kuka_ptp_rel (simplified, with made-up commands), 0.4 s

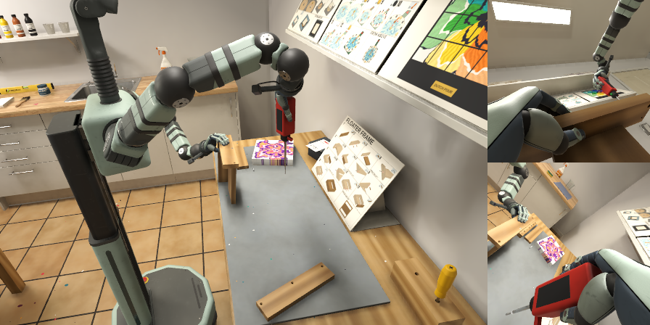R joints 147 35 25 52 57 -87 -129, 509 -353 473, 3 8 -100, 34 94 9, 31, tips -7 17 101, 19 56 104, 5 65 105, -14 61 101. L joints 45 40 78 108 -57 -23 -123, 411 -27 234, 43 -90 -8, -13 3 -99, 12, tips 12 -28 104, 13 -52 105, 3 -53 106, -11 -53 102. Torso joints 833. Base. Camera 154 -1069 816, 26 81 -53, 94 -35 -7

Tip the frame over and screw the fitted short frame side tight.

R: PTP_REL {A1 -0.07, A2 -0.01, A3 -0.08, A4 -0.11, A5 -0.10, A6 -0.10, A7 0.01}
R: GRIP(16.1)
L: PTP_REL {A1 -0.60, A2 -0.17, A3 -0.46, A4 -0.16, A5 -1.15, A6 -1.44, A7 -1.25}
L: GRIP(0.0)
L: SET_index({index_x 0.6, index_y 2.1, index_z -1.3})
